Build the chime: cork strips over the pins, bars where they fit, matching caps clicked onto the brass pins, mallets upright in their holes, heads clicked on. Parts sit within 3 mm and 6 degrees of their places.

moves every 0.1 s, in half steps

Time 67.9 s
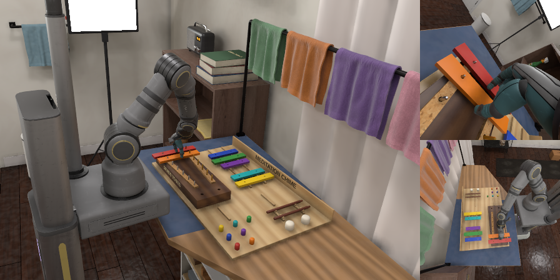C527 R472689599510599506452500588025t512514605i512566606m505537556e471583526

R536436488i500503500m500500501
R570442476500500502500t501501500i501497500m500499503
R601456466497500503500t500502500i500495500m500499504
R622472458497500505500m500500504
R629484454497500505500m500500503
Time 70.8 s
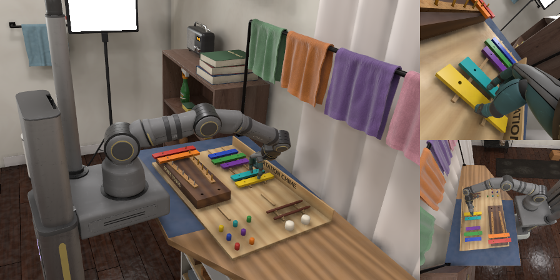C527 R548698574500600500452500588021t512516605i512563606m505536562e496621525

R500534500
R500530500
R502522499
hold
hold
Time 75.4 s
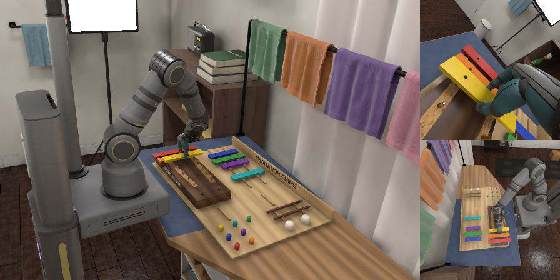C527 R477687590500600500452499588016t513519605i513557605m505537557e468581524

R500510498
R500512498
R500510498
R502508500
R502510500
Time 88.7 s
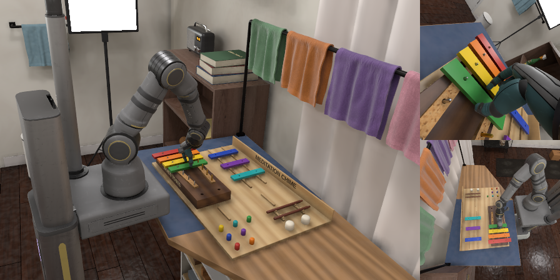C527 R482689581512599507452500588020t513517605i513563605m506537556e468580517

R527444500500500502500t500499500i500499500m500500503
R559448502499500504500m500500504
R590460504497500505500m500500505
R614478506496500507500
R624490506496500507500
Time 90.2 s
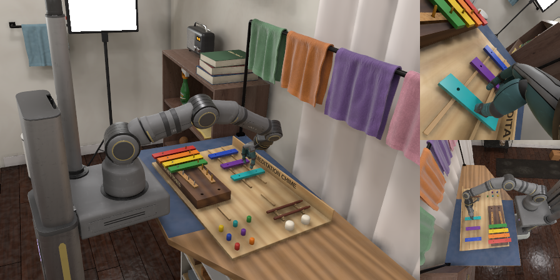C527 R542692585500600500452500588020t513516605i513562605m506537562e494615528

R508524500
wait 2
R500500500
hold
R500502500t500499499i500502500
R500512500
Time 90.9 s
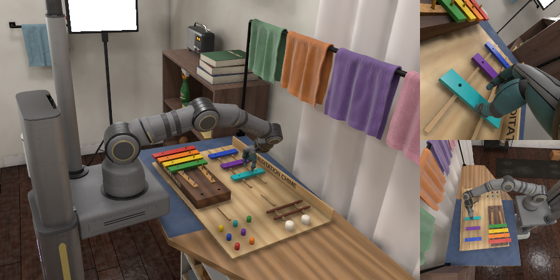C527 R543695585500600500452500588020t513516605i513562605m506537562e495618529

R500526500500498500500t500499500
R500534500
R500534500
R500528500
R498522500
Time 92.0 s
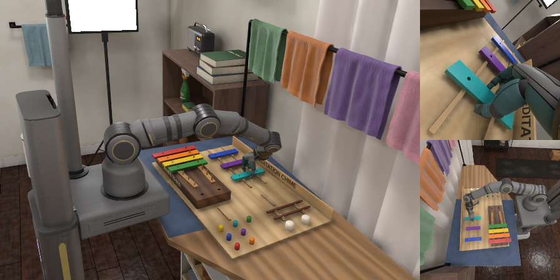C527 R543703585500600500452500587022t513515605i513564605m506537562e496624530

Rt500506500i500496500
hold
Rt500505500i500496500
Rt500499500i500498500
Rt500503499i500497499
R500498500t500505499i500496499m500500498
R500486500t500506499m500500497
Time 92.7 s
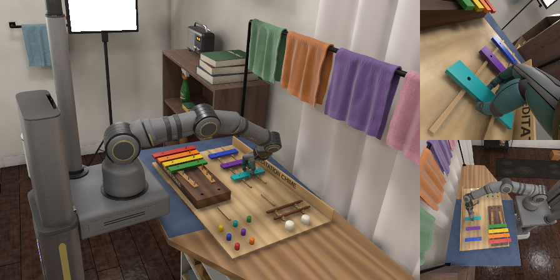C527 R543703585500600500452500588016t513520604i513560605m506537562e496624530

R500472500
R496450499m500500497
R488436497
R469422492m500500498e476416490
R446418486
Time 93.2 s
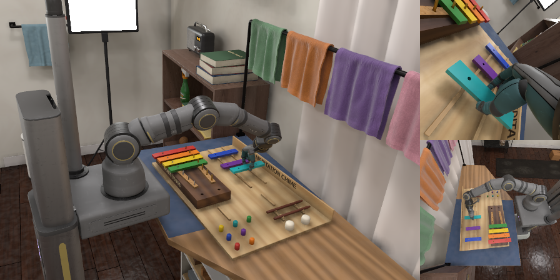C527 R541693584500600500452500588015t513521604i513560605m506537557e494614528

R420424480
R401438475
R389454474500500502500
R381466472
R379476472
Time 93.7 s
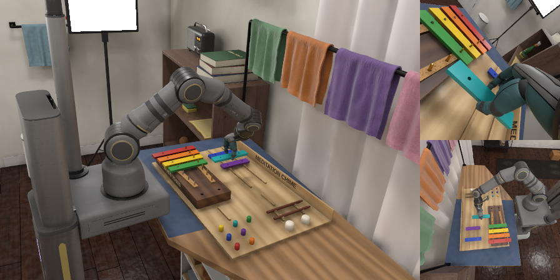C527 R520680579500600500452500588015t513521604i513560605m506537557e481590521

R377486471
R381498472
R387506474
R403516478
R420522480
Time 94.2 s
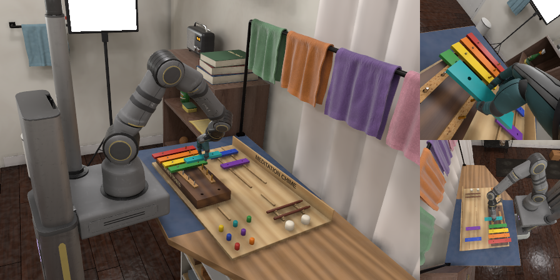C527 R494680573500600500452500588015t513521604i513560605m506537557e466578516

R448528487
R471530493
R490522498
hold
hold
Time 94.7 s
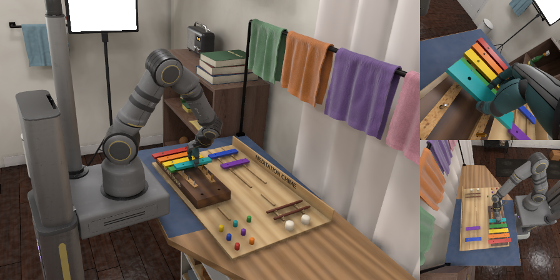C527 R487685572500600500452500588015t513521604i513560605m506537557e466578516

hold
hold
R500502498500498500500
R499508498500498498500
R500510498
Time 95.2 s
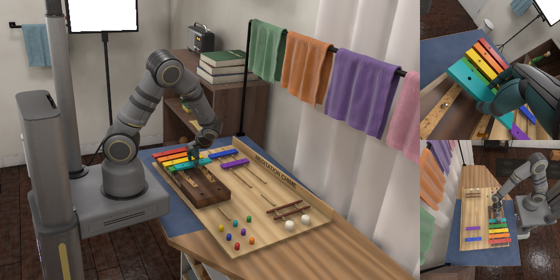C527 R487686571500600500451500587015t513521604i513560605m506537557e466578516

R500508498
R502508499
R500508498
R500510500
R500510500
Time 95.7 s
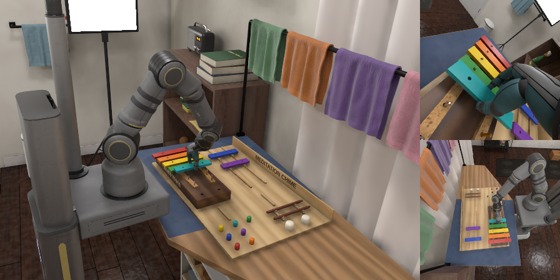C527 R487688571500600500451500587015t513521604i513560605m506537557e468579516

R500510500
R502510500
R502510500
R500510498
R500512498
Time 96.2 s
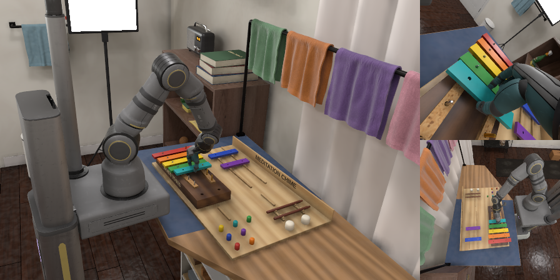C527 R487691571501600500451500587015t513521604i513560605m506537557e470581516

R500512498
R502510500
R500506500
R500504500
hold
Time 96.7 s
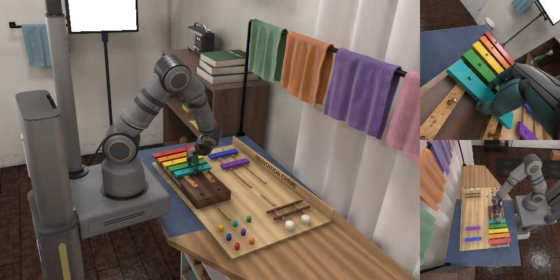C527 R487693571501600500451500587015t513521605i513560605m506537557e472582516

hold
hold
Rt500502500i501498500
Rt500501500i500501500
Rt500499500
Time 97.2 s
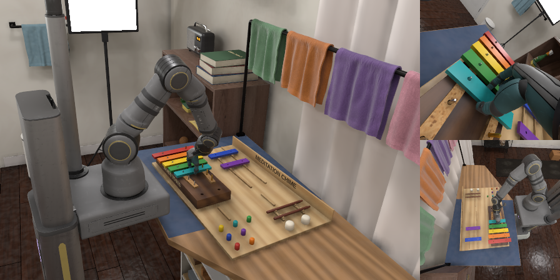C527 R487693571501600500451500587016t513520605i513560605m506537557e472582516

Rt500499500i500502500
Rt500499500
hold
Ri500503500
hold
Ri499504500
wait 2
Ri500505501
R500492500
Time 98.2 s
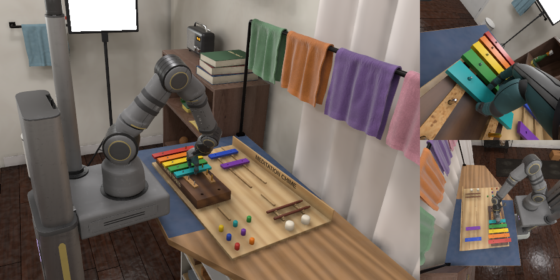C527 R487693571501600500451500587017t513519605i512560605m506537557e472582516

R500476500
R504458507i499505500
R510442517
R524440537502500499500t500498500i500498500m500500502
R539450565503500497500m500500504
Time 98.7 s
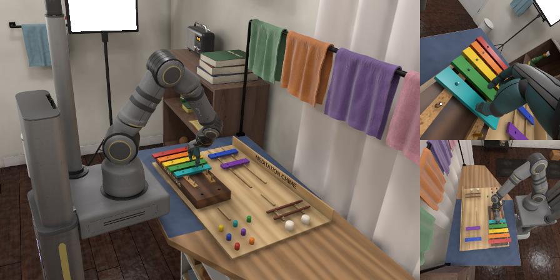C527 R489684574501600500451500587020t513518605i512565605m506537557e466578517

R556466590503500495500i501497500m500500504
R564482605m500500503
R567492610503500495500
R567500612503502495500
R565508611504502493500m500500501
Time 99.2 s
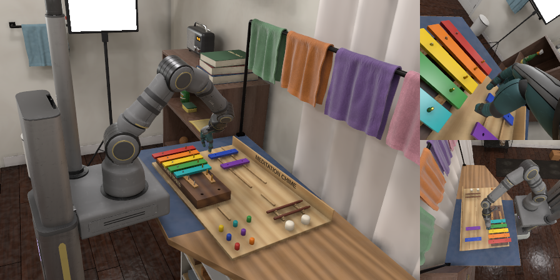C527 R502679596504600502451500587020t513517605i513562605m506537562e474586526

R565516611504502493500
R564524609504502493500
R563534602504502493500
R554544590
R544552571503500495500
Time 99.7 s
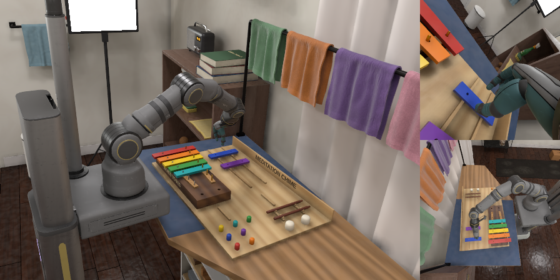C527 R515685620508600504452501588020t513517605i513562605m506537562e482604542

R531554549
R518548527503500497500
R510536511
R503520503
hold
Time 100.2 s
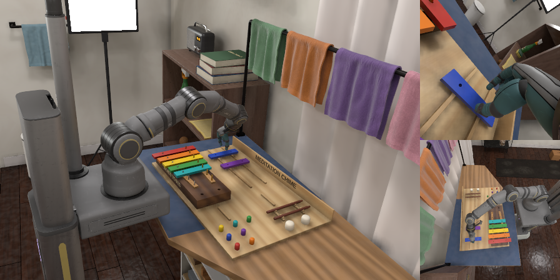C527 R519694627510599505452500588020t513517605i513562605m506537562e484616548

hold
hold
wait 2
R500512498t500498500i500501500
R500526498
R500536498
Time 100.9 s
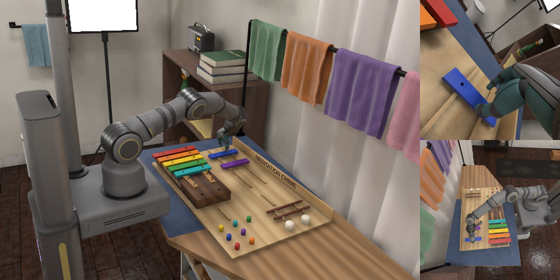C527 R519697627510599505452500588021t512516605i513563605m506537562e484617548

R500536498
R500530498
R500522498
hold
hold
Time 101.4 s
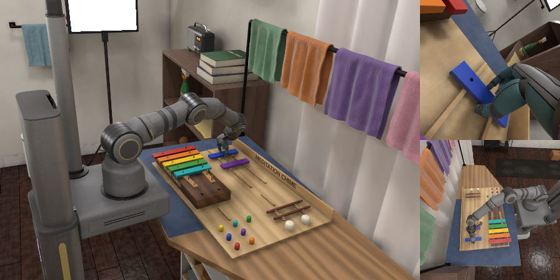C527 R519703627510599505452500588022t512515605i513563605m506537562e485621548

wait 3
Rt500506500i500495500
hold
Rt500506500i500495500
Rt500501500
Rt500504499i500496499m500500499
Rt501505499i501495499m500500497
R500492498t501507499i501495499
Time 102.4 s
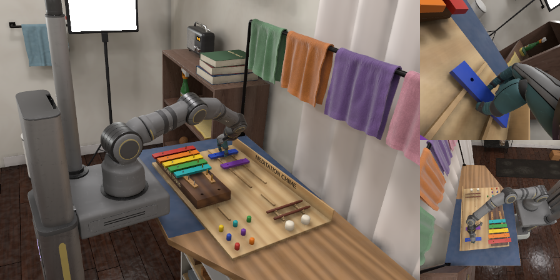C527 R519703627510599505452500588015t513520605i513559605m506537561e485621548

R500480500m500500497
R499460498t500506499i500495499m500500497e493470496
R498442493e487454493
R491426477
R483418454
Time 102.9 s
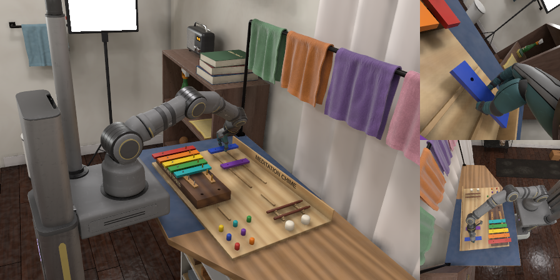C527 R519694626510599505452500588015t513520605i513559605m506537557e484614547

R470420429
R461430408
R456446396
R451458389
R451470385
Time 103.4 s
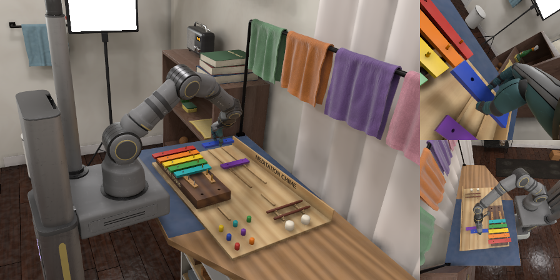C527 R511680607511599506452500588015t513520605i513559605m506537557e478592532

R449478382
R449486382
R449494382
R449502382
R450510386
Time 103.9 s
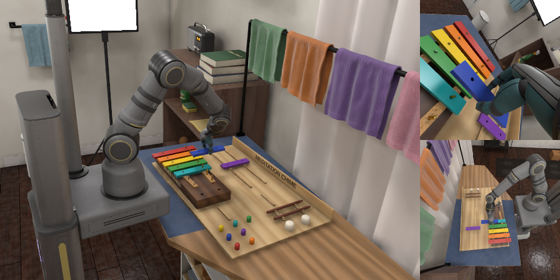C527 R500677581511599506452500588015t513520605i513559605m506537557e467579517

R456518396
R462524412
R473530435
R483534461
R492528482
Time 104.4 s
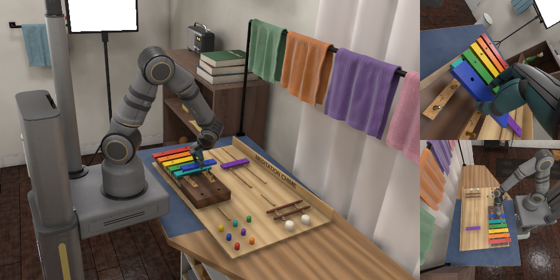C527 R492683563511599506452500588015t513520605i513559605m506537557e461576511

R498516493
hold
hold
hold
R502502499
R502506499502498500500
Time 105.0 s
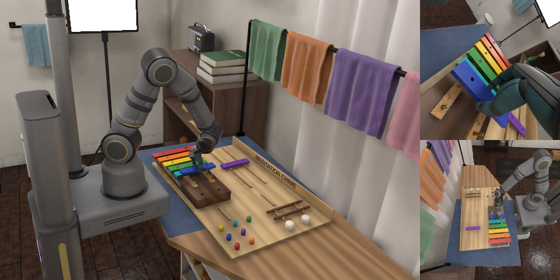C527 R492685562510599505452500588015t513520605i513559605m506537557e463576511

R503508497502496499500
R502508499
R502508499
R500508500
R500508500
